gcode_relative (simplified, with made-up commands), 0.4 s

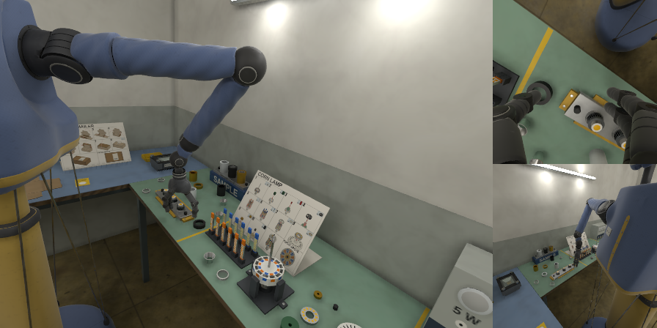R 209 -565 73, 4 -4 -100, 42 91 -2, 116, tips 0 -72 177, 15 67 178, -15 66 178. Base. Camera -833 -720 730, 93 -12 -36, -9 -99 10

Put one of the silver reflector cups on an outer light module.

G91 G1 X-58.5 Y-19.3 Z2.3 A0.7 B0.2 C-5.1 S85.7
M100 (thumb) 0.0 10.3 0.1
M100 (index) 0.0 -14.8 -0.1
M100 (middle) 0.0 -14.7 -0.1
